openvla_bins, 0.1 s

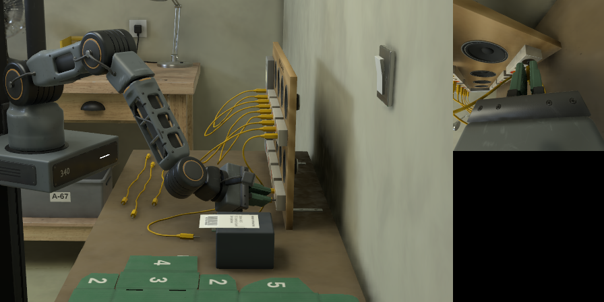R 78 100 1648, 87 23 44, -1 89 -45, 10. Base. Camera 568, 1 -97 -25

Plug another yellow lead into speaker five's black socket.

128 128 128 128 128 128 0 128 128 128
